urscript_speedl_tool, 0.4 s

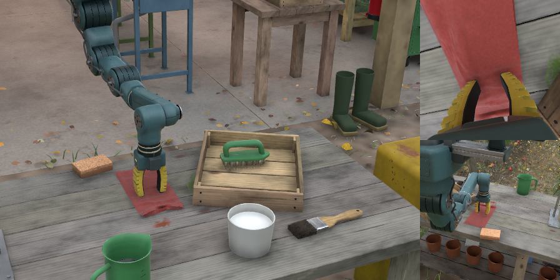R -149 974 1579, 0 100 0, 91 0 42, 45. Base. Camera 983, 1 45 89, 100 -2 0

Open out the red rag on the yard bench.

speedl(in_tool([0.024, 0.014, -0.045, 0.00, 0.00, 0.00]), a=5)
rq_move(133)
set_base([0.000, 0.000, 0.000])
